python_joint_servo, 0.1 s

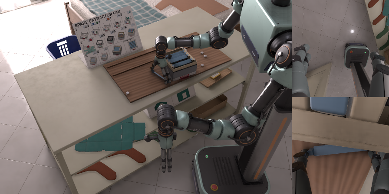R joints 9 18 78 19 -86 -128, 469 -358 29, 3 2 -100, -57 82 0, 126, tips 0 -77 144, 12 81 143, -12 70 148. L joints 21 14 94 14 -115 91, 512 318 193, 0 0 -100, 0 -100 0, 126, tips 0 75 145, 12 -74 147, -12 -74 147. Torso joints 853. Base. Camera 608 982 1214, -3 -70 -71, -100 6 -2
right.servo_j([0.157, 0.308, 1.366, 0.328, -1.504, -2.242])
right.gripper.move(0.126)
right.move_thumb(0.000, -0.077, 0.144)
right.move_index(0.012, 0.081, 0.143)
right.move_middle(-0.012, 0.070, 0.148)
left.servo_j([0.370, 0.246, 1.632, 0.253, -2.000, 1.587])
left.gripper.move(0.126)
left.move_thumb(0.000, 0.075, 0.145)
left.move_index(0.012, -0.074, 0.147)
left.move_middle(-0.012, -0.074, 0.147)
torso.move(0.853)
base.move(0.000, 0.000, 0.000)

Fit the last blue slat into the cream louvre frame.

right.servo_j([0.158, 0.311, 1.381, 0.333, -1.522, -2.238])
right.gripper.move(0.120)
right.move_thumb(0.000, -0.069, 0.147)
right.move_index(0.012, 0.071, 0.147)
